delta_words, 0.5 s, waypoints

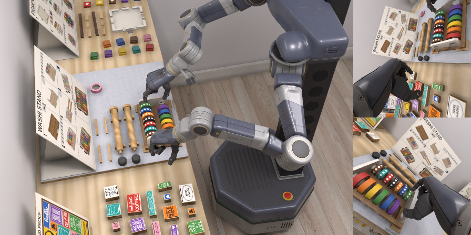R -106 1380 1253, -16 99 1, -94 -15 -32, 39, tips 15 10 124, 15 84 125, 7 44 69, -10 40 59, -21 39 54. L -72 1314 933, -19 94 -29, 84 0 -55, 34, tips 15 -13 124, 15 -80 126, 6 -44 74, -10 -40 66, -21 -39 60. Base. Camera 1476, -1 77 64, 100 2 0

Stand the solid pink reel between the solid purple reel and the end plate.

R left 131 up 14 away 67 tipaway 22 ccw 18 tipleft 13 open 1t500499500i500501500m500500505r500500505l500500503 L right 0 close 1t500500500i500499500m500500500r500500500l500500500 B500500500
